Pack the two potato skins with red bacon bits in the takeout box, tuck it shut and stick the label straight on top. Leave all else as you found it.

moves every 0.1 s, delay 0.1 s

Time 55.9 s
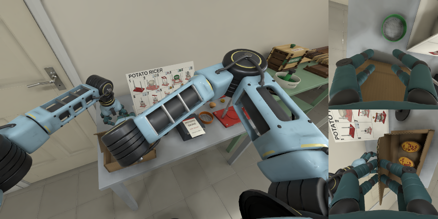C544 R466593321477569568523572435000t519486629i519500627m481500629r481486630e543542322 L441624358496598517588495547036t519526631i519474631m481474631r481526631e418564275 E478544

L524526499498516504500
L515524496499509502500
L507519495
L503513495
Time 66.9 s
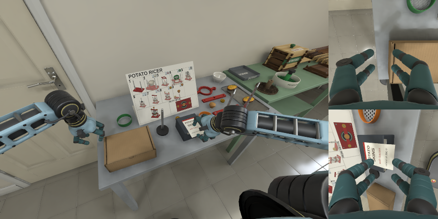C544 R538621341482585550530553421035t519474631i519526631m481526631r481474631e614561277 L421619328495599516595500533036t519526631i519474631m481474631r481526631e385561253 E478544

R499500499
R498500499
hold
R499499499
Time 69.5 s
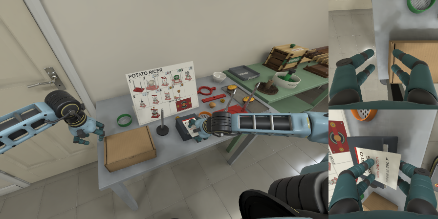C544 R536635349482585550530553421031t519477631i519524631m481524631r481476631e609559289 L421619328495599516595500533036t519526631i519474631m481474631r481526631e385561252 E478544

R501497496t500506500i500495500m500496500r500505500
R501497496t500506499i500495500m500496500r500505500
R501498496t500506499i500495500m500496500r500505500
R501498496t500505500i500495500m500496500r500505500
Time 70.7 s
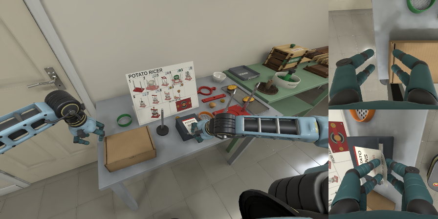C544 R537633345482585550530553421005t519487631i519508631m481515631r481492631e611560285 L421619328495599516595500533036t519526631i519474631m481474631r481526631e385561252 E478544

Rt500506498i500493496m500491497r500507496
hold
Rt500505499i500494497m500492498r500507497
Rt500504499i500493497m500493498r500508497
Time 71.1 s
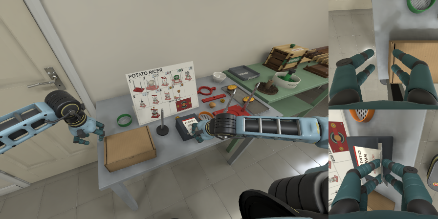C544 R537633345482585550530553421000t519491630i519504629m481510629r481495630e611560285 L421619328495599516595500533036t519526631i519474631m481474631r481526631e385561252 E478544

Rt500505498i500492496m500493497r500509496
Ri500490496m500492497r500510495
R500496499t500506497i500489495m500491496r500512494
R500492499i500488494m500490495r500513493
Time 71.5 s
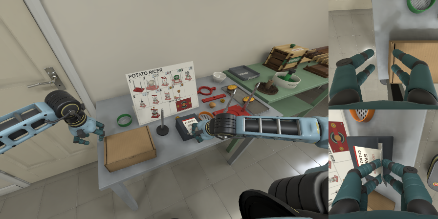C544 R537633345482585550530553421000t519491630i519504629m481509629r481495630e611560285 L421619328495599516595500533036t519526631i519474631m481474631r481526631e385561252 E478544

R499484501t500507496i500487493m500489495r500514492
R499478501t500508496i500486492m500488494r500515491
R499471502i500485492m500487494r500516491
R499463501i500486492
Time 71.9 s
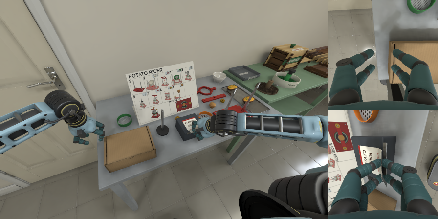C544 R537628346482585549530553420000t519491629i519503629m481508629r481495630e612559283 L421619328495599516595500533036t519526631i519474631m481474631r481526631e386561251 E478544

R499456501
R498454503
R496454505t500509496m500487493r500514492
R493456505
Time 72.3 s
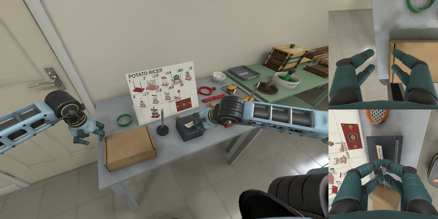C544 R536611348482585550530553421000t519492629i519503629m481508629r481496629e612559283 L421619328495598516595500533036t519526631i519474631m481474631r481526631e385561253 E478544

R485462501
R475470495
R460481488
R447490483t500505498i500492496m500492497r500508496
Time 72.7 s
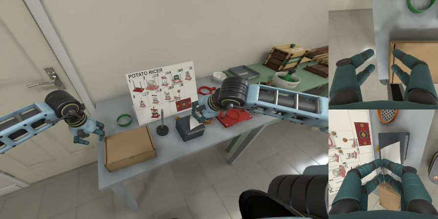C544 R530600348482585550530553421000t519492629i519503629m481508629r481496629e609555290 L421619328495599516595500533036t519526631i519474631m481474631r481526631e385561252 E478544

R439496479
R437499477t500506498i500491495m500491496r500509495
R437499477500500501500
R437499478501501501500t500507497i500488494m500489495r500511494
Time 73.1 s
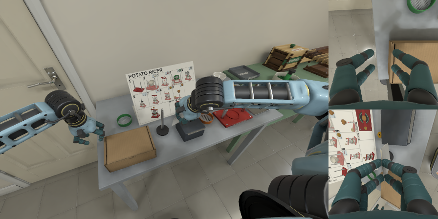C544 R507599340482585550530553421000t519491630i519503630m481508629r481496629e593547308 L421619328495599516595500533036t519526631i519474631m481474631r481526631e386561252 E478544

R439501482502501501500t500508496i500487492m500487493r500513493
R440502486503500502500t500509496i500486492m500486493r500514492
R442504491504499502500e439493522
R444504495505499503500
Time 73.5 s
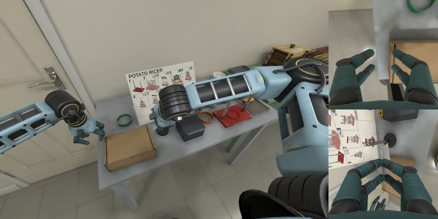C544 R485599335482583552529555422000t519492629i519503629m481508629r481496629e570544320 L421619328495599516595500533036t519526631i519474631m481474631r481526631e386561252 E478544

R445505497505500503500
R446505497505500503500
R447505497505500502500
R451504498505500502500
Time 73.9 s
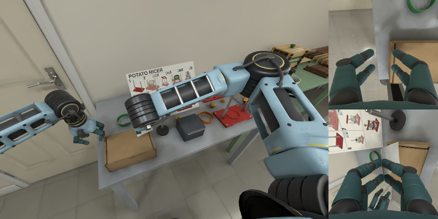C544 R468601334480580557527560425000t519492629i519503629m481508629r481496629e549544323 L421619328495599516595500533036t519526631i519474631m481474631r481526631e386561252 E478544

R461504498505500502500
R473502499e474501497
R487501500
Rt500507497i500489494m500489495r500511495
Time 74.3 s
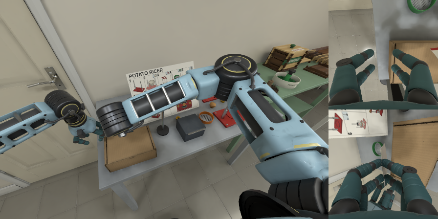C544 R455602334480577560526564427000t519492629i519503629m481508629r481496629e538545322 L421619328495599516595500533036t519526631i519474631m481474631r481526631e386561252 E478544

R500500500t500505498i500492496m500492497r500508496
hold
hold
Rm500491496
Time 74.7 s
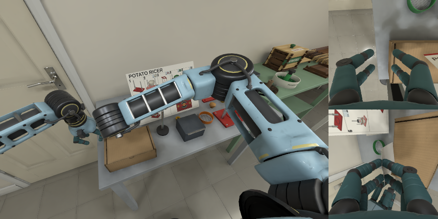C544 R454602334479577560526564428000t519492629i519503629m481508629r481496629e537545322 L421619328495599516595500533036t519526631i519474631m481474631r481526631e386561252 E478544

hold
R502499500
R503499500
hold
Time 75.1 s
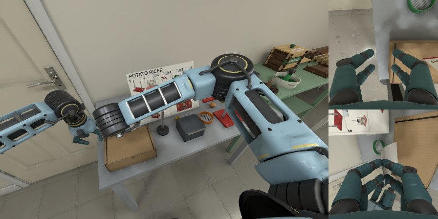C544 R454602334479577560526564428000t519492629i519503629m481508629r481496629e537545322 L421619328495599516595500533036t519526631i519474631m481474631r481526631e386561252 E478544

hold
hold
R501502499500501501500
R501505498500503503500
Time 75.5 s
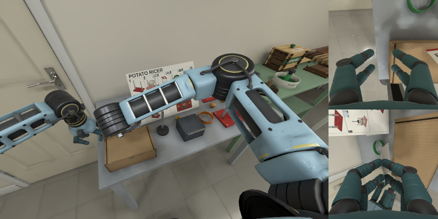C544 R454602334479577560526564428000t519492629i519503629m481508629r481496629e538545322 L421619328495599516595500533036t519526631i519474631m481474631r481526631e386561252 E478544

R501510497499506504500
R501514497498508505500
R501516497498508505500
R501516496498507505500
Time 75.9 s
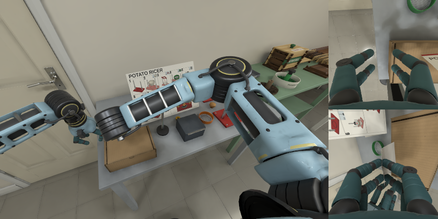C544 R454607333480577561516564425000t519492629i519503629m481508629r481496629e537548322 L421619328495599516595500533036t519526631i519474631m481474631r481526631e386561252 E478544

R501515495
R502513493500502502500
R504513489500501501500 L503500500
R506514485 L507500501
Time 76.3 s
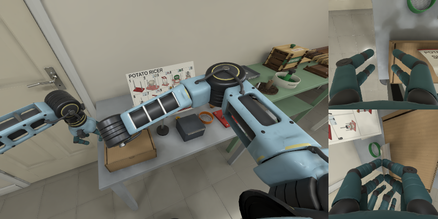C544 R455612332480577561511564424000t519492629i519503629m481508629r481496629e536551322 L421619328495599516595500533036t519526631i519474631m481474631r481526631e386561252 E478544

R507516483 L517501503
R507517483 L529502506
R507518484 L541504509
R506520486 L550506512
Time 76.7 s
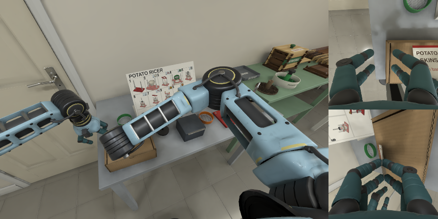C544 R457617326480577561510564424000t519492629i519503629m481508629r481496629e535554322 L428620330495599516595500533036t519526631i519474631m481474631r481526631e390561258 E478544

R505519489e495507499 L555506512500499500500e533501530
R504518492 L554507512
R503516494 L547507509
R502513495 L536510506
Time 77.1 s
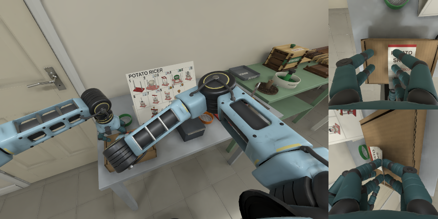C544 R458624323480577561510564424000t519492629i519503629m481508629r481496629e533557322 L446622334494599516594500533036t519526631i519474631m481474631r481526631e402562267 E478544

R501510497 L522512502501500500500
R501507498 L512513499
L504512499
L501510500
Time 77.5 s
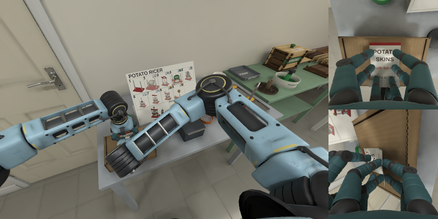C544 R458628322480577561510564423000t519492629i519503629m481508629r481496629e532559322 L454626335494599516594500534036t519526631i519474631m481474631r481526631e406564270 E478544

L498507504
L497504509
L495502514
L494501517
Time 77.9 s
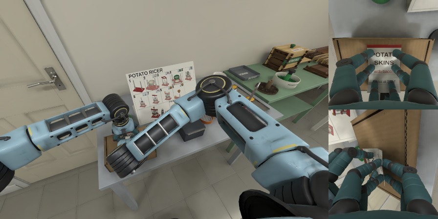C544 R458628322480577561510564423000t519492629i519504630m481508629r481496629e532559322 L453629338494599516594500533036t519526631i519474631m481474631r481526631e408565271 E478544

L493501518
L493501518
L495501514
L496501510
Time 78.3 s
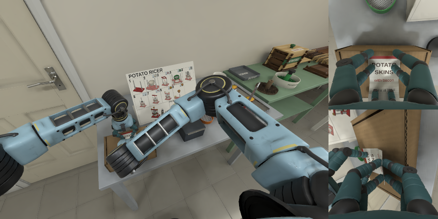C544 R458628322480577561510564423000t519492629i519504630m481508629r481496629e532559322 L450629344495599516594500533036t519526631i519474631m481474631r481526631e411565273 E478544

L498501506m500499501
hold
hold
Lr500501501
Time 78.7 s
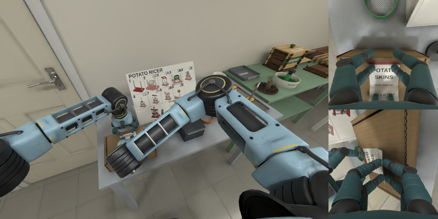C544 R458628322480577561510564423000t519492629i519504630m481508629r481496629e532559322 L450629346494599516594500533036t519526631i519474631m481474631r481526631e412565273 E478544

hold
R500499499500499499500t499504498i501494497m501493496r501506497 L500501499
R500498500496497497500t500501499i500498499m500498499r500502499 L499499499r500502501
R500496502492494494500t500499500i500501500m500501500r500499500 L496497498500500500500
R500495504486491490500t500497500i500503500m500503500r500497500 L489495496498500500500
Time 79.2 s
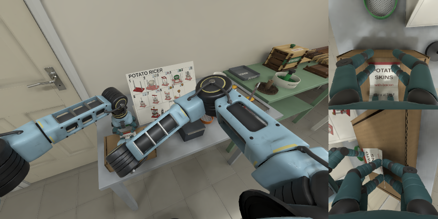C544 R458628322481580557515560421000t519491629i519505630m481509629r481495630e533558322 L449629346494599516594500533036t519526631i519474631m481474631r481526632e412565273 E478544

R500495505480489487500t500496500i500504500m500504500r500496500 L481494493496500499500r500501500
R500497505475491487500t500497500r500497500 L473496490494500498500r500499499
R499499505472495488500t501500500 L468500488493500497500
R498501504471498489500t500501500m500502500 L472503490493500497500
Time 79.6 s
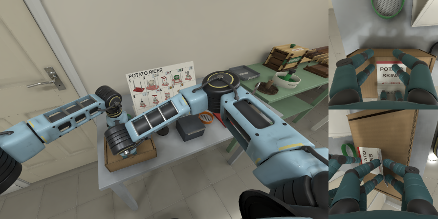C544 R458627323488593535530537412005t519487629i519508630m481512629r481492630e536557323 L442628344496599511594500533036t519526631i519474631m481474632r481527631e407565270 E478544

R498502504471500490500 L480505492495500498500
R499503503472500491500 L489506496497500499500
R499504502475500492500i500499500 L496507498
R500505500482500495500 L499505499
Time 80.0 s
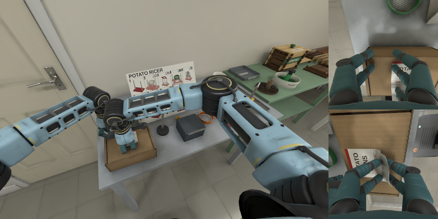C544 R458628324500600501533501406005t519488629i519509630m481514629r481491630e533561322 L436630341499600505594499533036t519526631i519474631m481474632r481526631e405566269 E478544

R500506499491500497500 L501504499
R502505495m500499501
R503504491 Lm500501500
R504502487500500500500 L500503499m500501500
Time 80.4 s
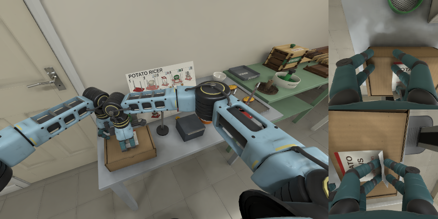C544 R458630323504599489533488406004t519488629i519508630m481512630r481491630e531563321 L436630341499600504594500533036t519526631i519474631m481473631r481525631e405566269 E478544

R505501484 Lr500501501
R506501483
R507501482m500502500
R507501482r500502500
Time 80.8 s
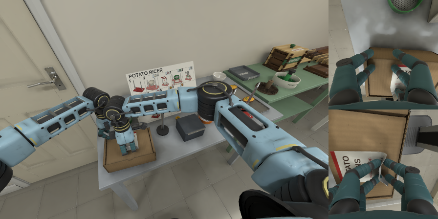C544 R460630318504599489533488406004t519488629i519508630m481511630r481489630e533563322 L436630341499600504594499533036t519526631i519474631m481476631r481526631e405566269 E478544

R507500482m500503500r500503500
R506498484r500504499 Lm500498501r500501501
R506495486m500504500r500505499 Lm500497501
R504492491
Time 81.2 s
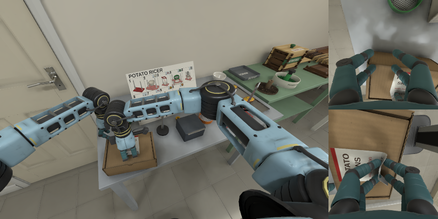C544 R461630313504599489533488406004t519488629i519508630m481512630r481490630e535562322 L435630341499600504594500533036t519526631i519474631m481477630r481527631e405566269 E478544

R503491494r500504499 Lm500496501r500499500
Rr500504499
Rr500503499 Lm500499500
R500498499 Lm500501500
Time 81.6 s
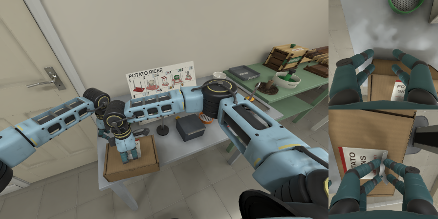C544 R462628311504599489533488406004t519488629i519508630m481515630r481492630e536561322 L436631341499600505594500533036t519526631i519474631m481473631r481526632e405566269 E478544

Rm500499499 Lm500501500
Rm500498499r500501499
hold
Rt500493501i500511500m500506500r500489500 L501498499
